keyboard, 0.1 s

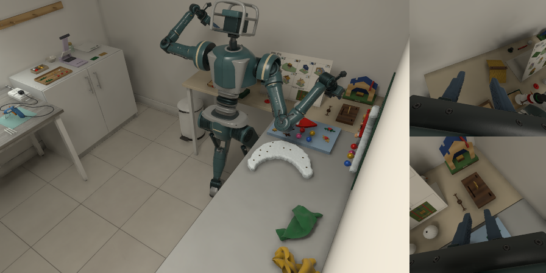R 671 920 1408, 53 74 40, 60 0 -80, 25. L 35 755 2132, 68 69 25, 34 0 -94, 50. Base. Camera 1148, -4 64 77, 100 6 0

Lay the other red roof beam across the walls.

B -1 1 -3.3
